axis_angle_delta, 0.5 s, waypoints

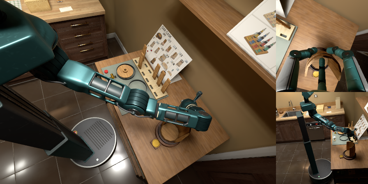R 485 -483 246, 42 -11 -90, -41 -91 -8, 31, tips 0 -24 153, 21 12 152, -21 12 153. Base. Camera 34 -405 925, 43 26 -86, 68 -72 12

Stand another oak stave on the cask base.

position: 7.0 7.1 -0.8; rotation: -0.37 -0.19 0.91 39.0; thumb: 0.0 0.0 0.0; index: -0.1 0.0 0.0; middle: 0.0 0.0 0.0
base: 0.0 0.0 0.0
